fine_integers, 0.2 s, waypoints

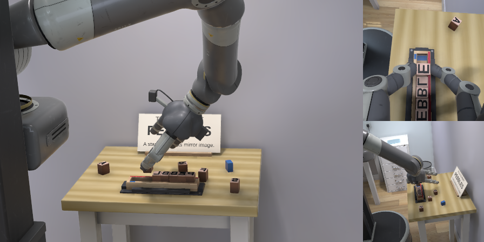R 440 -189 78, 4 63 -77, 100 -2 4, 19, tips 0 -23 176, 30 126 155, 0 20 178, -30 126 155. Camera -920 -499 587, 95 16 -29, 16 -99 -3
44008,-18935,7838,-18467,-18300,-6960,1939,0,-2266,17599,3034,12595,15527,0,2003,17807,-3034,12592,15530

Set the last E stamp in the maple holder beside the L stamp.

44015,-18945,7127,-18475,-18295,-6966,445,0,-1583,17387,3034,12601,15521,0,867,17413,-3034,12601,15521
